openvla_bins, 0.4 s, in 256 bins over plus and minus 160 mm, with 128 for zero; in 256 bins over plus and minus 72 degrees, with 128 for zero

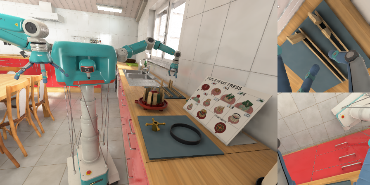R -444 -64 610, -7 95 32, 80 -13 58, 126, tips 0 -95 108, 95 0 109, 0 95 109, -93 0 110. L 348 -183 1350, -12 89 45, 97 2 23, 28, tips 0 21 123, 96 0 108, 0 -21 123, -93 0 112. Base. Camera 416, 8 -94 -32

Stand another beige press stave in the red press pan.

128 128 128 128 128 128 255 128 128 128 128 128 128 128 128 128 128 128 128 138 152 160 128 132 129 57 128 128 128 128 128 128 128 128 128 128 128 128 128 128 128
